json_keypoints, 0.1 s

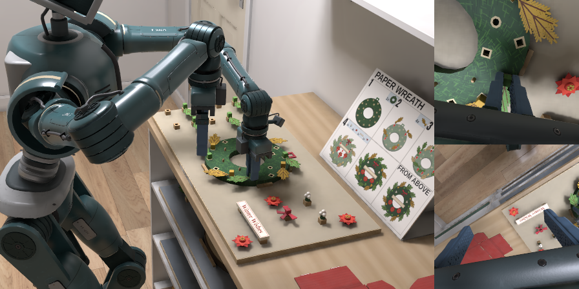R 363 -235 1150, 0 0 -100, 0 100 0, 110. L 496 33 889, 2 1 -100, 42 -91 0, 12. Base. Camera 373 -1370 1778, 2 87 -50, 100 0 3
{"right": {"points": [362.9, -234.8, 1269.9, 363.0, -299.7, 1149.8, 363.0, -169.7, 1149.9]}, "left": {"points": [493.2, 31.6, 1008.8, 502.4, 18.6, 888.8, 488.7, 47.7, 888.9]}, "base": [0.0, 0.0, 0.000]}

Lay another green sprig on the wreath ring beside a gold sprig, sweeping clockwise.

{"left": {"points": [493.1, 31.6, 1009.0, 502.3, 18.7, 888.9, 488.8, 47.5, 889.0]}}
